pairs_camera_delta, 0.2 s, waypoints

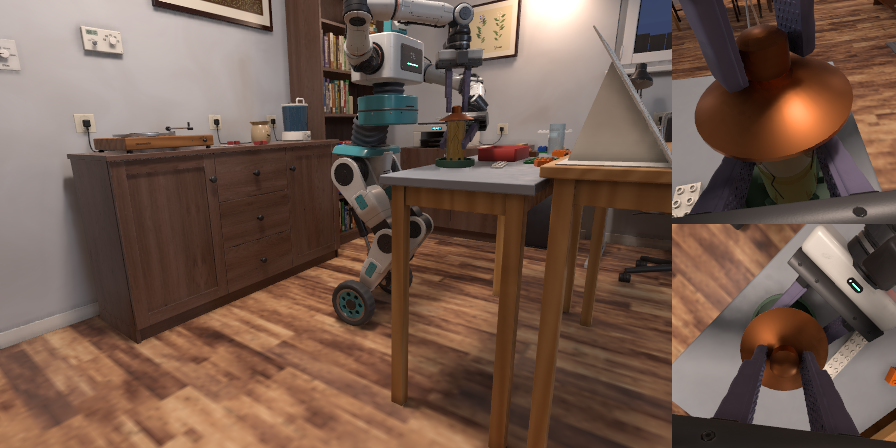R 372 -356 1197, 3 97 23, 100 -3 -3, 37. L 365 -248 1207, -49 64 -59, -82 -11 57, 55. Base. Camera 872, -3 -97 -24

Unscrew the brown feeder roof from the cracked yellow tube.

R: position x=+0 y=-1 z=+0 rotation rx=+1.2 ry=+28.7 rz=+6.6 | L: position x=+0 y=+2 z=+1 rotation rx=+0.3 ry=+0.1 rz=-0.1 grip=-4
